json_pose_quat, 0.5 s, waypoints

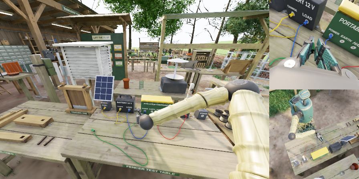R 710 -148 111, 82 1 -57, 1 -100 -1, 13. Head -10 26. Camera 141 -16 655, 89 -15 -44, -17 -99 0
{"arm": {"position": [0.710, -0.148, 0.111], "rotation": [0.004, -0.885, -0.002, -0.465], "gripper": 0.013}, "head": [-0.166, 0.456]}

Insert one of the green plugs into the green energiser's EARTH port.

{"arm": {"position": [0.732, -0.278, 0.079], "rotation": [-0.082, -0.819, 0.123, -0.554], "gripper": 0.000}, "head": [-0.163, 0.456]}
